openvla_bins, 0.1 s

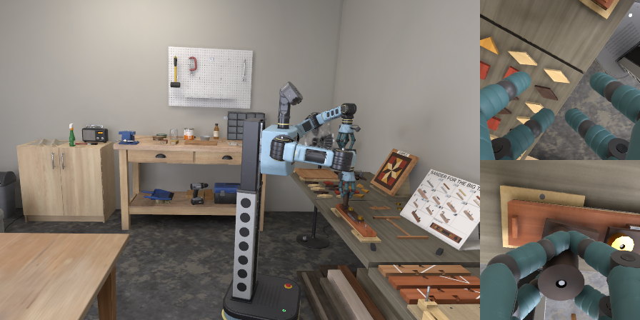R 576 190 1804, -2 98 18, 19 18 -96, 0, tips 20 2 128, 19 10 133, -19 0 127, -19 -9 132. L 614 -77 1953, -4 98 20, -84 8 -54, 48, tips 19 32 131, 19 -32 131, -19 -13 131, -19 13 131. Base. Camera 660, 4 -98 -21

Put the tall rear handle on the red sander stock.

128 130 128 128 128 128 0 128 128 128 128 128 128 128 128 128 128 128 128 128 128 128 128 128 128 110 128 128 128 128 128 128 128 128 128 128 128 128 128 128 128
